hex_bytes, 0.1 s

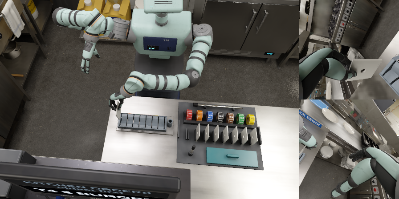R -257 886 696, 0 100 0, -45 0 -89, 81, tips 13 -10 103, 18 89 104, 3 90 105. L -154 1059 559, -3 93 -37, 100 0 -8, 0, tips 13 -33 105, 21 -45 105, 5 -46 105. Base. Camera 1249, 0 87 50, 100 0 0

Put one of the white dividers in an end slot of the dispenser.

7FA80180180080080000080080080080080080080080080081C7F684681E80B7E4FFF800800800800800800800800800800800800
